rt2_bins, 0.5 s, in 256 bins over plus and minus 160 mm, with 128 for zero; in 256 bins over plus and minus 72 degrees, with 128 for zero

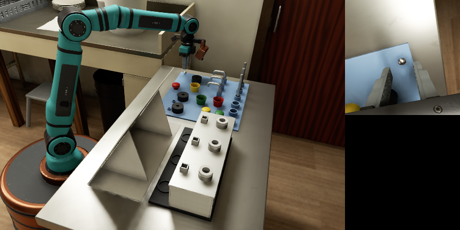R 568 500 61, 0 -1 -100, 6 100 -1, 34. Base. Camera 914 -887 748, -23 78 -58, 95 31 3

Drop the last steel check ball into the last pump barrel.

0 128 127 128 128 128 128 175 128 128 128
